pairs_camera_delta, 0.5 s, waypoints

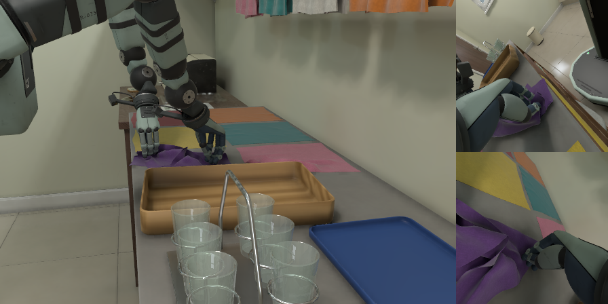R -47 16 1062, 1 96 29, 65 -23 73, 0, tips 12 44 102, 18 39 104, 3 37 105, -10 38 102. L -210 2 1103, 0 96 29, -27 -28 92, 0, tips 15 -39 101, 16 -51 105, 3 -37 105, -9 -35 100. Base. Camera 342, 0 -96 -29

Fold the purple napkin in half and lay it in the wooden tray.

R: position x=+2 y=-15 z=+1 rotation rx=-0.2 ry=-5.4 rz=-1.6 thumb thumb_x=+5 thumb_y=+22 thumb_z=-13 index index_x=-3 index_y=-16 index_z=-9 middle middle_x=+2 middle_y=-8 middle_z=-5 ring ring_x=+0 ring_y=+0 ring_z=+0 | L: position x=+1 y=-7 z=-7 rotation rx=-0.6 ry=+0.1 rz=-0.2 grip=+1 thumb thumb_x=+1 thumb_y=-17 thumb_z=-10 index index_x=+0 index_y=+14 index_z=-6 middle middle_x=+1 middle_y=+7 middle_z=-5 ring ring_x=+0 ring_y=+0 ring_z=+0 | base forward=+0 left=+0 turn_left=+0.0
